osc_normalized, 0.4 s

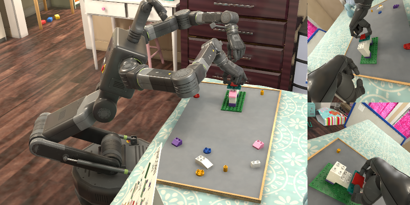R 601 -220 107, 3 7 -100, 93 -37 0, 16, tips 17 25 107, 17 67 108, 7 45 62, -10 43 56, -22 42 51. L 640 -9 135, -8 -2 -100, -22 97 0, 3, tips 18 -34 106, 18 -61 108, 7 -43 74, -10 -40 66, -22 -39 60. Base. Camera 147 -1902 1000, 4 87 -49, 100 -7 -5

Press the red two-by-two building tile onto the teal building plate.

[0.007, -0.005, -0.032, -0.009, 0.003, 0.007, 0.98, 0.000, 0.000, 0.000, 0.000, 0.000, 0.000, 0.000, 0.000, 0.000, 0.000, 0.000, 0.000, 0.000, 0.000, 0.000, 0.000, 0.000, 0.000, 0.000, 0.000, 0.000, 0.94, 0.000, 0.000, 0.000, 0.000, 0.000, 0.000, 0.000, 0.000, 0.000, 0.000, 0.000, 0.000, 0.000, 0.000, 0.000, 0.000, 0.000, 0.000]
